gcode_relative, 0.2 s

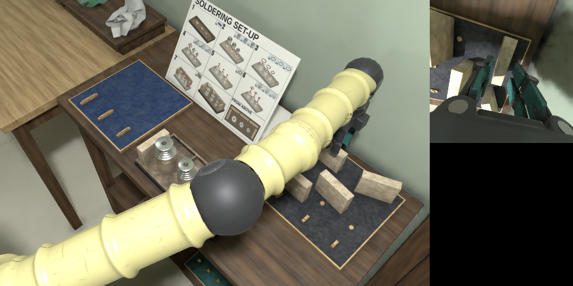R 931 -555 119, 0 0 -100, 98 -20 -1, 36. Camera 199 -687 977, 49 36 -79, 60 -80 0

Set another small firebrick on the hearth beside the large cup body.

G91 G1 X0.1 Y0.7 Z-3.5
